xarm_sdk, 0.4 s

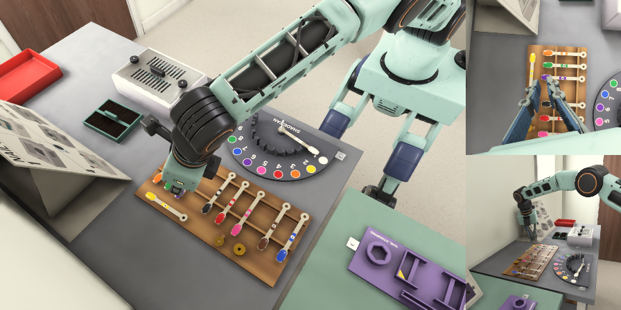R 672 -266 97, 1 -36 -93, -94 -32 11, 16. Base. Camera 860 30 667, -45 -35 -82, -59 81 -3
arm.set_servo_cartesian([671.8, -266.0, 96.5, 173.3, -19.8, -69.1])
arm.set_gripper_position(98)
base.move(0.0, 0.0, 0.0)

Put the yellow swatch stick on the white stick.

arm.set_servo_cartesian([708.8, -279.5, 70.2, 180.2, -26.7, -88.4])
base.move(-0.1, 0.2, 0.0)
